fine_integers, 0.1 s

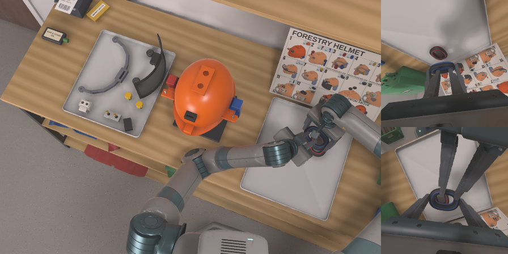R 605 -177 127, -6 0 -100, 54 84 -3, 96. L 581 -150 156, 56 -41 -72, 58 81 -1, 26. Base. Camera 47 28 1657, 28 15 -95, 32 -95 -6
60457,-17703,12656,-8650,-29613,224,9604,58097,-15020,15580,7304,22833,-3101,2643,0,0,0

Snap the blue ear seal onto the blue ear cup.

60276,-17230,12588,-8716,-29563,98,9222,58097,-15484,15797,7261,22868,-3226,2643,3,4,-3
